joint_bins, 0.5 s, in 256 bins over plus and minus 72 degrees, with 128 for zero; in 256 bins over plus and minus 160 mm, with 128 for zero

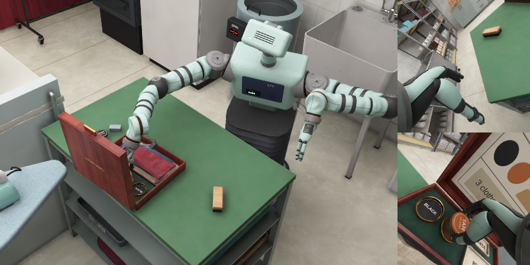R joints 89 59 -54 56 82 -79 60, 756 -379 869, 0 0 -100, 94 -33 0, 45, tips 13 12 104, 18 70 105, 3 69 105. L joints 85 94 -43 144 109 -100 106, 440 227 937, -1 0 -100, -100 0 1, 81, tips 13 11 103, 18 -89 104, 3 -90 105. Torso joints 116. Base. Camera 1726 218 2100, -71 -23 -67, -34 94 4

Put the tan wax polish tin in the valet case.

127 128 128 129 128 129 128 95 128 128 128 128 128 128 128 128 128 128 128 128 128 128 128 128 254 128 128 128 128 128 128 128 128 128 128 128 128 128
